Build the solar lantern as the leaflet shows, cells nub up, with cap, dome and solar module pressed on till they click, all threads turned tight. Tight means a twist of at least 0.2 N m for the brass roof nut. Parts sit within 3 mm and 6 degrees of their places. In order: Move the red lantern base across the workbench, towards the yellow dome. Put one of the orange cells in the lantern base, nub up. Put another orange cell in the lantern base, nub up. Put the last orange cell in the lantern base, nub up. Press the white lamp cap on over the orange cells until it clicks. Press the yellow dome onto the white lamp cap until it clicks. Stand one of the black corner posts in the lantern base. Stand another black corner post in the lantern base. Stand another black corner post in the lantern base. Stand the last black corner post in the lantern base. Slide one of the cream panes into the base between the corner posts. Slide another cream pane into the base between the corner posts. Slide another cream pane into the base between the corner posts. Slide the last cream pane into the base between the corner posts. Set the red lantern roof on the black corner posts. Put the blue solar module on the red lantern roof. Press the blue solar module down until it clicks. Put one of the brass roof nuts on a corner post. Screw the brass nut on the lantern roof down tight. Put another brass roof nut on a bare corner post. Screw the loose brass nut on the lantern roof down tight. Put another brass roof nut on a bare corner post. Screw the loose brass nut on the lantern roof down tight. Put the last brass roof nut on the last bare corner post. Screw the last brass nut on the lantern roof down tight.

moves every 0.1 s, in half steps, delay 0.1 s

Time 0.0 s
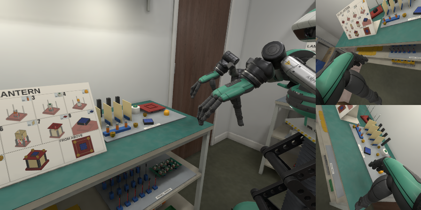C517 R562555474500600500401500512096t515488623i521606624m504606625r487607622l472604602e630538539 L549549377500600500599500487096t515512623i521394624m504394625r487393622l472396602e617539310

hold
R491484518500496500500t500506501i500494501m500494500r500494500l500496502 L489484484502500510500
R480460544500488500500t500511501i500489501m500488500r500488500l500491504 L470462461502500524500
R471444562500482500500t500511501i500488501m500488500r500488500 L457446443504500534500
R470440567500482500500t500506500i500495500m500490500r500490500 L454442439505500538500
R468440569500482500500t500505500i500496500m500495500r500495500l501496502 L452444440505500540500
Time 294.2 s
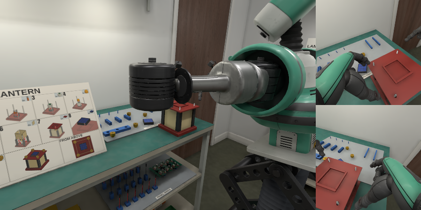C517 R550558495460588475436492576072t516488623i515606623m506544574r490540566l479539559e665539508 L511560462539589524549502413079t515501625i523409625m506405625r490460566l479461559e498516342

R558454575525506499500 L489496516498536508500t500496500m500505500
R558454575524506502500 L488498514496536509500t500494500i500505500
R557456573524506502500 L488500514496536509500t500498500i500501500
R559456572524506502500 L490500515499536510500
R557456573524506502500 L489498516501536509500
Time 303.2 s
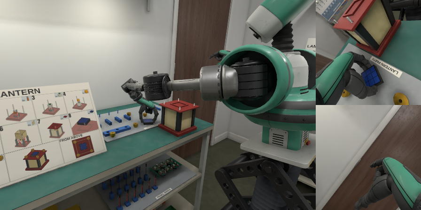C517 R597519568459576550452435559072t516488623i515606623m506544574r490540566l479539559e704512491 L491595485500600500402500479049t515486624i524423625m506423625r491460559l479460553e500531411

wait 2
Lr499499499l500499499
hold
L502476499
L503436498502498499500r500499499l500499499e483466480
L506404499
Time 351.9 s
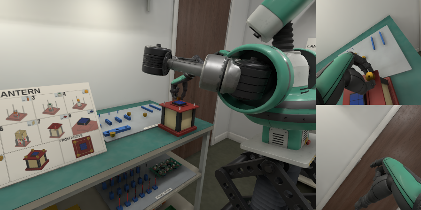C517 R597519568459576550452435559072t516488623i515606623m506544574r490540566l479539559e704511491 L532562494500600499565500424018t516470624i524438625m506437625r490460563l479460557e496509405

L499498498502614499500r500500497l501499498
L499498498502610499500t500487496l501499498
L499496498502604499500r500500497l500499498
L500496500502598499500
L498496501502596499500t499487496r499500497l500500498
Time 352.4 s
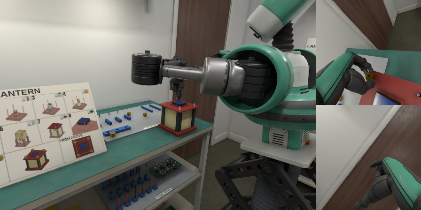C517 R597519568459576550452435559072t516488623i515606623m506544574r490540566l479539559e704511491 L532562493499600499483499401018t516470624i524438626m506437625r491460560l479459554e492513393

L498498501502596499500
L498498501501598497500r500499498l500499498e512526540
L498498501501606497500
L498498501501614497500
L500496500501616497500t498487496r499499499l500500499e547506598
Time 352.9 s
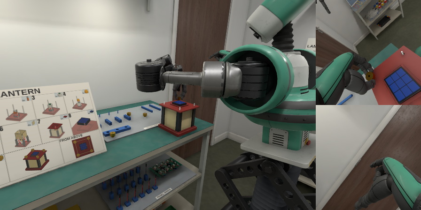C517 R597519568459576550452435559072t516488623i515606623m506544574r490540566l479539559e704511491 L532563493499600500412499453018t516470624i524438626m506437625r490459557l478458552e494520400

L501498502500616500500e557486601
L501496502500616500500
L503496501500598500500i498508497r500498499
L503496501500556500500e541486550
hold
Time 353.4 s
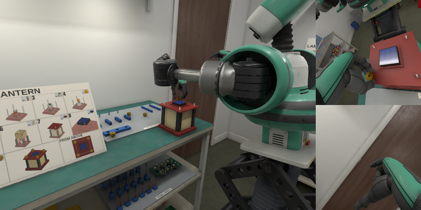C517 R597519568459576550452435559072t516488623i515606623m506544574r490540566l479539559e704512491 L532563493500600500410500543018t516471624i524438625m506437625r490457556l478459551e508520424

hold
hold
hold
L503496501500496500500t499492498i500504499m500504499
L501496502500486500500t500499500i500501500m500501500
L501498502500448500500t500501500i500499500m500499500
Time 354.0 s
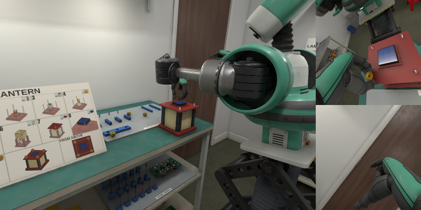C517 R597519568459576550452435559072t516488623i515606623m506544574r490540566l479539559e704511491 L532562493500600500410500544019t516471624i524438625m506437626r490457556l478459551e509519425

L501498502500410500500t500501500i499499500m500499500e441508428
L499498498499390498500t500502500i499498500m500497500
L498498497499386498500t500502500i500498500m500497500
L499500498500384500500t500502500i500497500m500497500e452488403
L502500499500386500500t500501500
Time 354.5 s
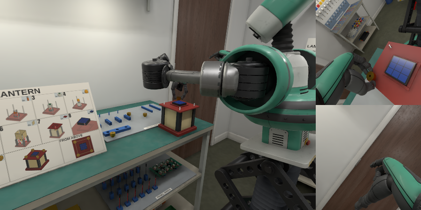C517 R597519568459576550452435559072t516488623i515606623m506544574r490540566l479539559e704512491 L532562494499600499407499463025t515474624i524434626m506434626r490457556l478459551e495519403

L502498499502392499500m500498500r500502504l500501503
L502498499502400499500i500499500
L502500499502404499500r500502507l501502506e494460471
L501502497502408499500r500500504e499472487
L501500497500408500500r500500504l500500503e502506508
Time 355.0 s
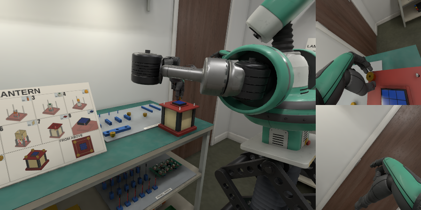C517 R597519568459576550452435559072t516488623i515606623m506544574r490540566l479539559e704511491 L532562493500600499475499403028t515475624i524432626m506432626r490459561l478460556e491511392

L500500500498398501500r500500502l500500502e508516533
L498502501498388501500r500500502
L499500503499384503500r500500502
L501500502498384504500t500497500i500504500m500504500r500501502l501500501
L502500499498386504500t500495500i500506500m500506500e551492598
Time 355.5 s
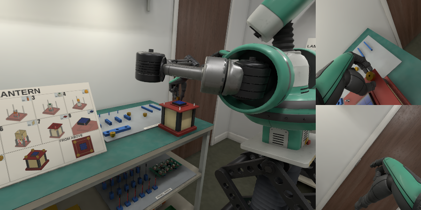C517 R597519568459576550452435559072t516488623i515606623m506544574r490540566l479539559e704511491 L532562494501600500565500424028t515475624i524432626m506432626r490459565l478461558e497512407

L502500499498396504500i500506500m500506500e549488583
L501498497498440504500t499495500i500506500m500501499e534482550
L501498497498492501500t500497499i500502499m500503498e507482508
L499498498497550499500t501492497i499504498m500506497r500500498l500500499e479482464
L499500498497592499500t502490497i499505498m500507498r500500497l500500497
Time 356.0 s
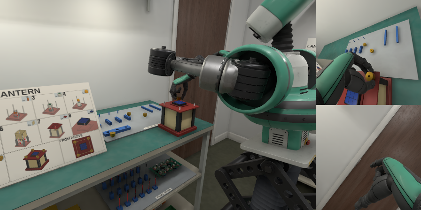C517 R597520568459576550452435559072t516488623i515606623m506544574r490540566l479539559e704512491 L532562494500600500593500464020t515471625i524437626m506435625r490460566l479461559e501509415

L499498498500612500500
L501498497502616499500t500488497i499506498r500500497l501500497
L501498497502614499500t500487497m500506498r500500497l501499498
L500498500502610499500t499487496l501499498
L500496500503604498500i499507498r500500497l500500498
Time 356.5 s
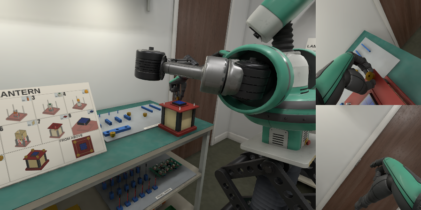C517 R597519568459576550452435559072t516488623i515606623m506544574r490540566l479539559e704511491 L532562493499600499531499405018t517470624i524437625m506437625r490460562l479460555e493511398

L500496500503598498500l500500498
L498496501502596499500r500499497l500500498
L498496501501596497500e505522520
L498498501501598497500
L500498500501604497500r500499498l500499499
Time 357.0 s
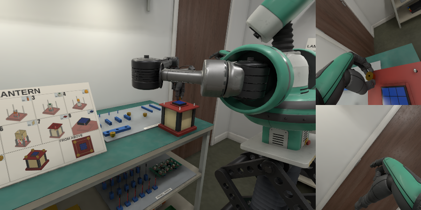C517 R597519568459576550452435559072t516488623i515606623m506544574r490540566l479539559e704511491 L532562493499600499445499417018t516470624i524438625m506437625r490459558l479460552e492517394

L501496502499612498500
L501496502500616500500e546506596
L501498502500616500500r499499499l500499499e557488601
L503496501500616500500
L503496501499600498500t499492498i499505499m500504499r500499500e568482587
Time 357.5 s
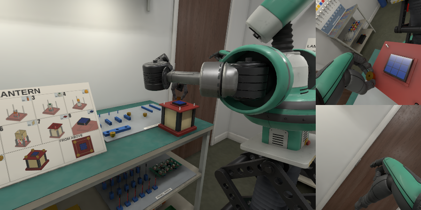C517 R597519568459576550452435559072t516488623i515606623m506544574r490540566l479539559e704511491 L532563493499600501401499511018t517470624i524437625m506437625r490458556l478458551e505520420

L503496501497556499500t500498500i500501500m500501500r501500500l500501501
L503496501498502501500t500501500i500499500m500499500r501501500
L502498499498444501500t499501500i500499500m500498500r500501500
L499500498498404501500t499501500i500498500m500497500e439508420
L498500497500388500500t500501500i500497500m500497500
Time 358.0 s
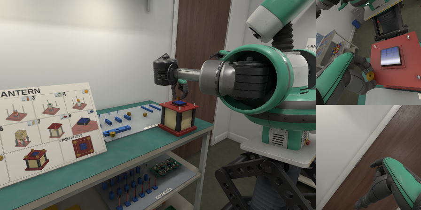C517 R598519568459576550452435559072t516488623i515606623m506544574r490540566l479539559e704511491 L532562494499600500404499528022t517473624i525436626m507436626r491458556l478459551e506520422

L499498498500386500500t500502500i500497500m500497500
L501498497499384498500i500497500m500497500r500500501e453486402
L502498499501386497500t499501500r500501502l501502502
L502498499502394499500i499499500r500501506l501501505
L502498499502402499500r500501505
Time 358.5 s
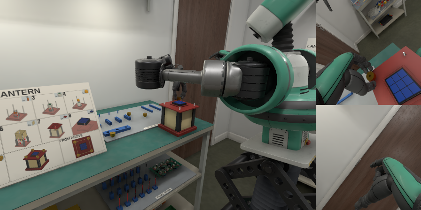C517 R597519568459576550452435559072t516488623i515606623m506544574r490540566l479539559e704511491 L532562494499600499433499426029t516475624i525432626m507431626r491459558l478460553e492516395

L502500499502406499500t499500500l500500503
L502502499500408500500r500500502l500500502
L502502499498404501500r500500502l500500502e504510519
L500500500498396501500
L500500500498388501500r500500502l500500502
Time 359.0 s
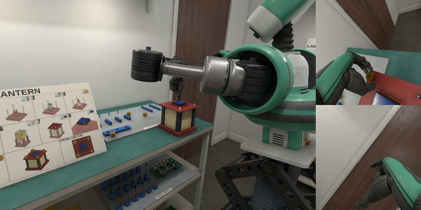C517 R598519568459576550452435559072t516488623i515606623m506544574r490540566l479539559e704512491 L532563493500600499513499401029t515475624i524431626m507431626r491460563l478461558e492513396

L498498501499384503500r500500502
L501500502499384503500t500495500i500506500m500506500
L503500501498384504500i500507500e552496595
L502500499498404504500t500495500i500507499m500506499e549486578
L501498497498450504500t500501500i500507499m500501499e529480541
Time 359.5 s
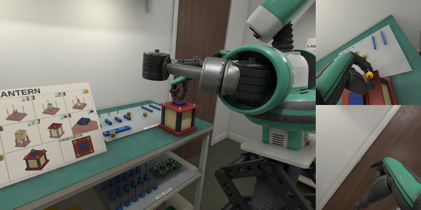C517 R598519568459576550452435559072t516488623i515606623m506544574r490540566l479539559e704511491 L532562494501600501587499451022t515472625i524436626m507435626r491460566l478461559e500513413

L501500497497506502500t501495499i500503499m500504498e502480499
L499498498497562499500t501490497i499505499m499506498r499499498l501500498e474484457
L501500497499598498500t501487497i499505498m499507498r500500497
L501498497502612499500t501489497l501500497
L499498498502614499500t500488497i499507498r500500497
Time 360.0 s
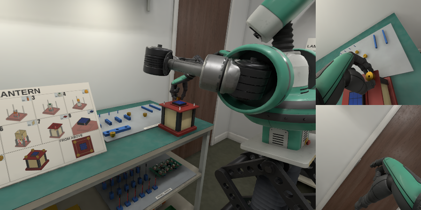C517 R598519568459576550452435559072t516488623i515606623m506544574r490540566l479539559e704511491 L532562493500600499571499429019t516470624i524438626m506436625r490460563l479461558e496510405

L499498498502612499500t500487496m500507497r500500497l501500498
L499498498502608499500t500486496i498508498l500500498
L500498500502604499500r500500497l500500498
L498498501502598499500l500500498
L498496501503596498500
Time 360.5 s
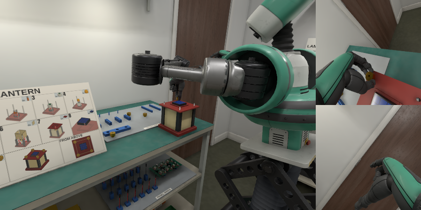C517 R597519568459576550452435559072t516488623i515606623m506544574r490540566l479539559e704511491 L532563493499600499481498402018t516470624i524438626m506437625r491460560l479460554e491515393

L498496501502596496500t499487496i499508497r500499498l500499498e506524522
L498498501501600497500
L498498501500608500500
L501498502502612499500m500506498r499499499l500499499
L501496502501616497500e547504595
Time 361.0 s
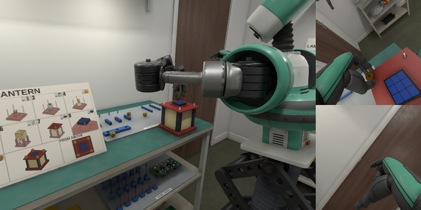C517 R598519568459576550452435559072t516488623i515606623m506544574r490540566l479539559e704511491 L532563493499600499416499446018t516470624i524438626m506437625r491459557l479459552e494521401

L501496502499616498500e559484600
L501496502500616500500t498487496r500499499l500499499
L503496501500596500500
L503496501499552498500
hold
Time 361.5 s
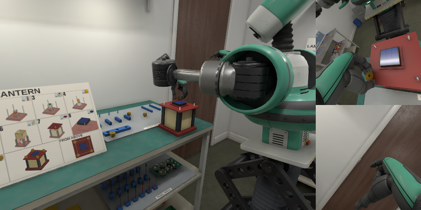C517 R597519568459576550452435559072t516488623i515606623m506544574r490540566l479539559e704511491 L532563493500600500408499540018t516470624i524438625m506437625r490458556l478458551e508520424

hold
hold
hold
L503496501500498500500t498491497i499506498m500504498
L503496501500488500500t499497500i500502500m500501500e491494493
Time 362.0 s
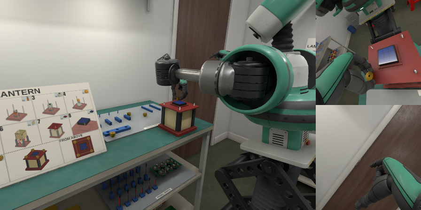C517 R597519568459576550452435559072t516488623i515606623m506544574r490540566l479539559e704511491 L532563493500600500411500546018t516470624i524438625m506437625r490458556l478458551e510520426

L501498502500454500500t500501500i500499500m500499500
L501498502500420500500t500501500i500498500m500499500
L500498500500402500500t500501500i499498500m500498500e439506417
L499498498500398500500t501502500i500498500m500497500
L501498497499398498500t501503500i500497500m500496500
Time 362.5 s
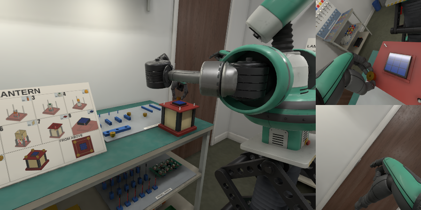C517 R597519568459576550452435559072t516488623i515606623m506544574r490540566l479539559e704512491 L532562494499600500402498480024t515473625i524435626m506435626r490458556l478458551e498520410

L501500497501398497500t500502500e462486416
L499500498502398499500i500498500m500498500r500502503l500501501
L499498498500398500500r500502506l501502505
L502500499500402500500r500501505l500502503
L503500501500406500500r500500503l501502505
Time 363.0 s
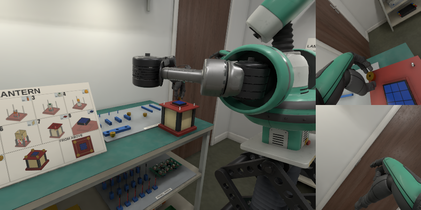C517 R597519568459576550452435559072t516488623i515606623m506544574r490540566l479539559e704511491 L532562493499600499456499410029t516475625i524432626m506431626r490460561l478460554e492514393

L502500499500406500500i499500500r500500502l500501504e500482496
L500500500501402502500r500500502
L500500500501398502500r500500502
L500500500499396503500r500500502l501500502
L500500500498396501500r500500502
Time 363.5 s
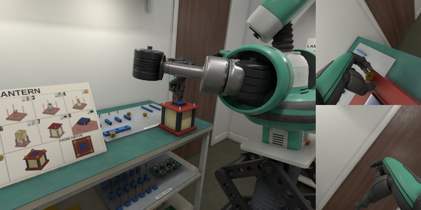C517 R597519568459576550452435559072t516488623i515606623m506544574r490540566l479539559e704511491 L532562493501600500542500409029t516475625i523432626m506431626r490460564l478461559e494510399

L501500502498398501500r500500502e536490581
L500500500497398502500e546482585
L500498500498400504500
L500498500498430504500
L502500499497470502500
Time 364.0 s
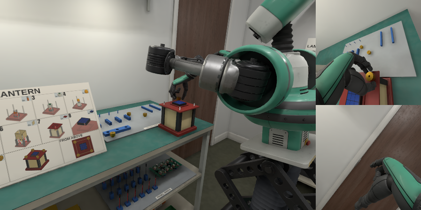C517 R598519568459576550452435559072t516488623i515606623m506544574r490540566l479539559e704512491 L532562494500600501596500470029t516475625i523432626m506431626r490460566l479461560e504508418

hold
hold
L499500498
Lt499498500i500502500m500502500
Lt499494500i500506500m500506500
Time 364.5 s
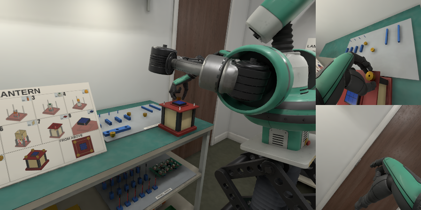C517 R597519568459576550452435559072t516488623i515606623m506544574r490540566l479539559e704512491 L532562493500600500596500473029t516475625i523432626m506431626r490460566l479461560e504508418

Li500506500
Lt500494500i500507500m500506500
Lt500497499i500503499m500502499
Lt501487496i499507497m500506497r500500499l500500498
Lt502477492i498511496m500510495r500500497l500500497
Lt503473489i498514495m500513494
Lt503474490r500500497l501500497
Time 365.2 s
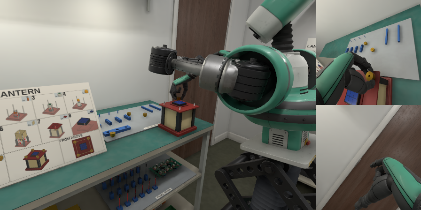C517 R597519568459576550452435559072t516488623i515606623m506544574r490540566l479539559e704512491 L532562494500600499596500473018t515470624i524437625m506437625r490460564l479461558e504508419

L500498500500512500500t503474490i498514495m499513494r500500497e494490490
L500498500502542499500l501499498
L500498500502566499500t503474490r500500497l500500498
L498498501502576499500
L498498501502576499500m500513495r500499497l500500498e468500438
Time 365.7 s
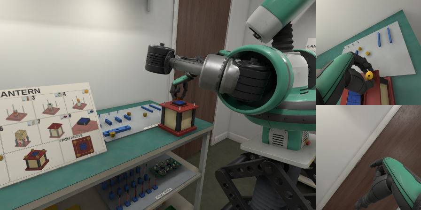C517 R597519568459576550452435559072t516488623i515606623m506544574r490540566l479539559e704512491 L532563493500600499582500443017t515469624i525438625m505437625r490460560l479460554e499508410

L498496501502576499500
L498496501502562499500
L501498502502534499500m500512495r499499498l500499499
L501498502
hold
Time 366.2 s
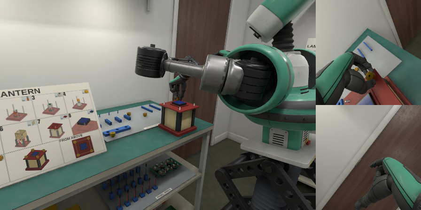C517 R597519568459576550452435559072t516488623i515606623m506544574r490540566l479539559e704511491 L532563493500600500545500411017t517470624i524438625m506438625r490458557l479460552e494509400

Lm500511495r500498499l500499499
hold
L501496502500502500500
L501496502500514500500
L501498502500526500500
L501496502502532499500
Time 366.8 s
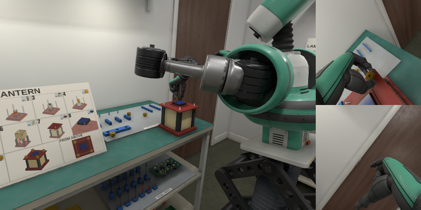C517 R597519568459576550452435559072t516488623i515606623m506544574r490540566l479539559e704511491 L532563493500600500539500408017t517470624i524438625m506438625r490457556l478458551e493509398

L501496502502532499500e493500481
L501496502502534499500t500473489
L501496502500534500500
L501496502500534500500
L501496502502532499500
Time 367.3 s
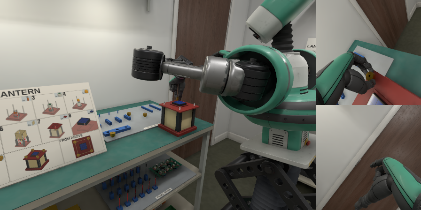C517 R597519568459576550452435559072t516488623i515606623m506544574r490540566l479539559e704512491 L532563493500600500512500401017t516470624i524438625m506438625r490457556l478458551e492510394

L501496502502532499500
L502496503502534499500
L502496503500534500500e500500500
L501496502500530500500
L502496503500518500500
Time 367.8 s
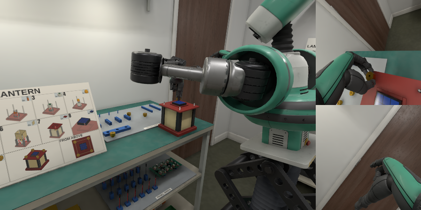C517 R597519568459576550452435559072t516488623i515606623m506544574r490540566l479539559e704512491 L532563493499600500479500402017t517470624i524438625m506438625r490457556l478459551e491512392

Lt499473490
L501496502501502497500
hold
L501496502500500500500
hold
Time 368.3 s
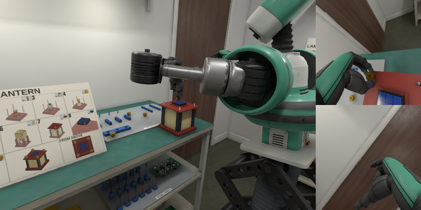C517 R597519568459576550452435559072t516488623i515606623m506544574r490540566l479539559e704512491 L532563493500600500474500403017t517470624i524438625m506439625r490457556l478458551e491512392

Lt498473490m500510496
hold
L501496502500504500500
L501496502500516500500t497472489
L501496502500528500500
L501496502499534498500
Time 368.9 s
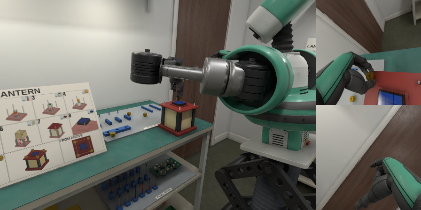C517 R597519568459576550452435559072t516488623i515606623m506544574r490540566l479539559e704512491 L532563493499600500467500406017t517470624i524438625m506439625r490457556l478459551e491513392

L501496502501536497500
L501496502502536499500
L503496501500534500500
L504496502500534500500e506504518
L504496502499532498500
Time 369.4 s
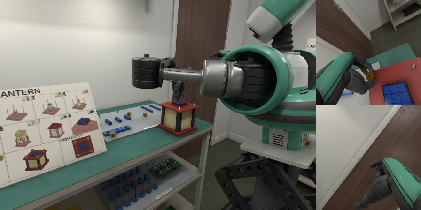C517 R597519568459576550452435559072t516488623i515606623m506544574r490540566l479539559e704512491 L532563493500600500440500420017t517470624i524438625m506439625r490457556l478458551e492517395

L503496501500522500500t496473489
hold
hold
hold
hold
L503496501499510498500
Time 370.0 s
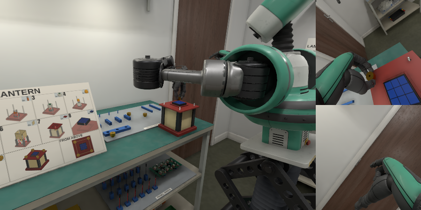C517 R597519568459576550452435559072t516488623i515606623m506544574r490540566l479539559e704511491 L532563493499600500430500428017t516470624i524438625m506439625r490457556l478458551e492517396

L503496501499520498500
L504496502499526498500
L504496502500524500500
L503494501500516500500
hold
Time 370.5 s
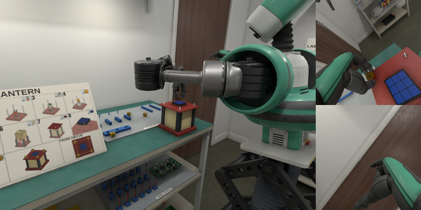C517 R597519568459576550452435559072t516488623i515606623m506544574r490540566l479539559e704511491 L532563494500600500420500441017t517470624i524438625m506439625r490457556l478458551e493519399

hold
hold
Lt495473489m500509495
L503496501500506500500
L503496501500514500500
L503494501499514498500
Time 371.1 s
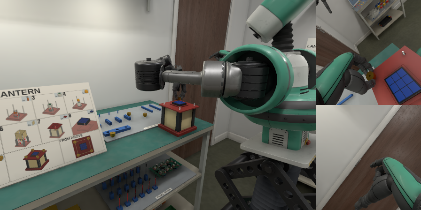C517 R597519568459576550452435559072t516488623i515606623m506544574r490540566l479539559e704511491 L532563493500600500417500445017t516470624i524438625m506439625r490457556l478458551e494519400

L504494502499508498500
hold
hold
L504494500500502500500
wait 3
L502498499500500500500
hold
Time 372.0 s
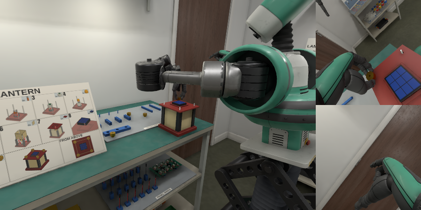C517 R597519568459576550452435559072t516488623i515606623m506544574r490540566l479539559e704511491 L532563494500600500415500448017t516470624i524438625m506439625r490457556l478458551e494520401

hold
Lt495474490
Lt496482494i498510497m500506497
Lt499496499i499502499m500501499
Lt500501500i500499500m500499500
Lt500501500i500499500m500499500
Lt499501500i500498500m500498500
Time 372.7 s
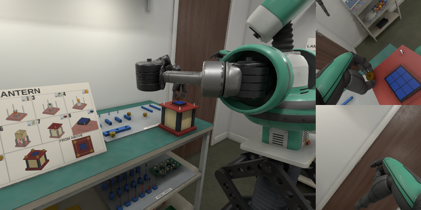C517 R597519568459576550452435559072t516488623i515606623m506544574r490540566l479539559e704511491 L532563493500600500415500447020t516472624i524436625m506438625r490457556l478458551e494520401

L500500500t499501500i500497500m500497500
Lt499505499i500493500m500492500r500501502l500501501
Lt499507499i500493500m500492500r500504504l501503503
Lt499505500r500501505l501502505
Lr500501503
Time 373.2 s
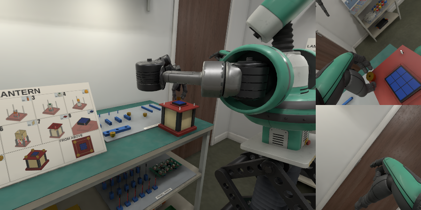C517 R597519568459576550452435559072t516488623i515606623m506544574r490540566l479539559e704511491 L532563494500600500415500448036t515479624i524428625m506428625r490459559l479461554e494520401

Lt500500501r500499504l500500502
Lt500499500l500500502
Lm501500500r500499503
Lr500500502
Ll501500502
Lr500501501
